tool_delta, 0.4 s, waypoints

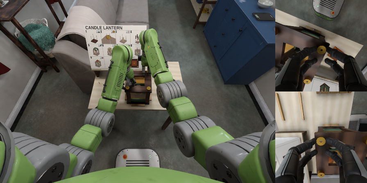R 56 639 526, 1 100 0, -1 0 -100, 21, tips 18 -18 147, 18 19 147, -18 18 147, -18 -18 146. L -68 640 415, 0 100 0, -95 0 -33, 22, tips 18 19 147, 18 -18 147, -18 -18 146, -18 18 146. Base. Camera 1649, 0 87 50, 100 0 0

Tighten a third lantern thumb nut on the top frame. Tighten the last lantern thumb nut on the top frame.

R498500499500499502483t500512495i500483493m500485494r500515494 L499500499500499504483t500491496i500515493m500514494r500486494 B500500500
